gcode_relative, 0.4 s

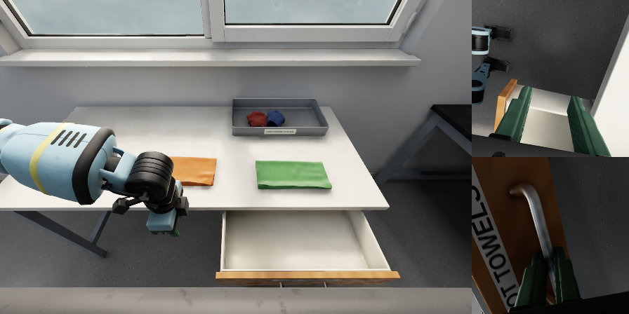R 226 -211 665, 81 0 -58, -58 0 -81, 10. L 359 157 892, -1 1 -100, 100 1 -1, 40. Base. Head 0 48. Camera 158 0 1378, 67 0 -74, 0 -100 0

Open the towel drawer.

T1 G91 G1 X-6.7 Y-0.1 Z0.0 A0.0 B0.0 C0.0 S0.3
